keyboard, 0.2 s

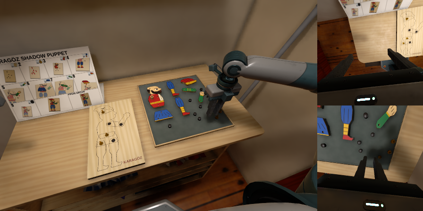R 251 534 423, -1 100 0, 96 1 27, 24. L -524 307 266, 0 100 0, 96 0 28, 128. Base. Head -16 49. Camera 603, 0 75 66, 100 0 0

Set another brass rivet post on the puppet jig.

R> d19 f7 w4
